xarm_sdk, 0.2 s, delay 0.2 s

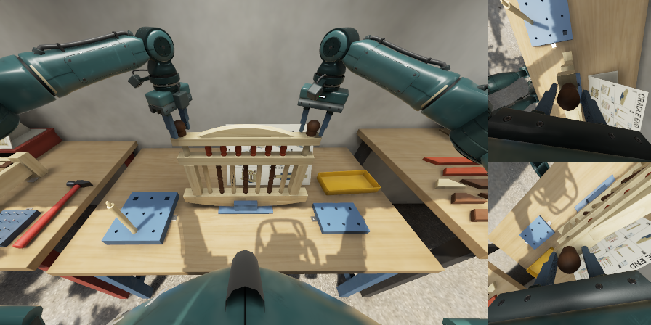R 549 -203 385, 0 0 -100, 43 91 1, 46. L 547 196 386, 0 0 -100, 93 -38 0, 46. Base. Head 0 42. Camera 113 0 639, 75 0 -67, 0 -100 0
right.set_servo_cartesian([549.1, -203.1, 385.4, 179.7, 0.0, 154.8])
right.set_gripper_position(353)
left.set_servo_cartesian([546.6, 195.5, 386.3, 179.8, -0.2, 67.7])
left.set_gripper_position(353)
base.move(0.0, 0.0, 0.0)
head.move(0.2, 41.7)

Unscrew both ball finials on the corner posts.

right.set_servo_cartesian([549.2, -202.8, 385.8, 179.8, 0.2, 101.7])
left.set_servo_cartesian([546.7, 195.9, 386.2, 179.8, -0.1, 14.6])
